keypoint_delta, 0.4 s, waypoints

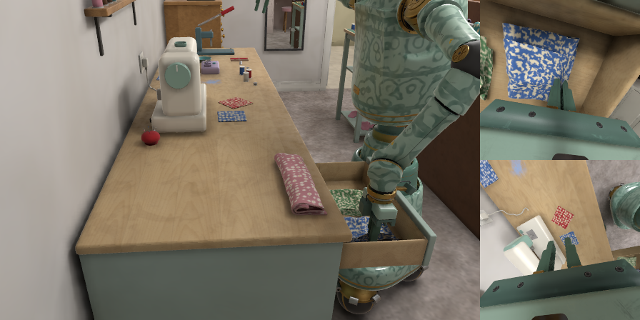R 81 174 1653, -26 97 0, 95 26 -17, 20. L 352 655 837, 0 100 2, 7 2 -100, 2. Base. Camera 686, 0 46 89, 100 0 0

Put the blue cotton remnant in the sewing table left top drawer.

R500500500 L502508491501500496501500505 B500500500
